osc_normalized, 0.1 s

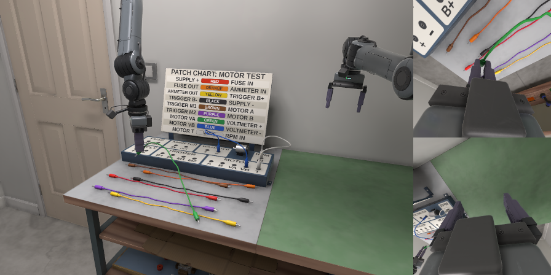R 369 -78 1121, 1 2 -100, 1 -100 -2, 94. L -99 512 987, -2 2 -100, -62 -78 0, 11. Base. Camera -732 -156 1353, 80 49 -34, 52 -85 1

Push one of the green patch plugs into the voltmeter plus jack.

[0.000, 0.000, 0.000, 0.000, 0.000, 0.000, -1.00, 0.138, -0.070, 0.010, -0.066, -0.100, 0.110, 0.99, 0.000, 0.000, 0.000]
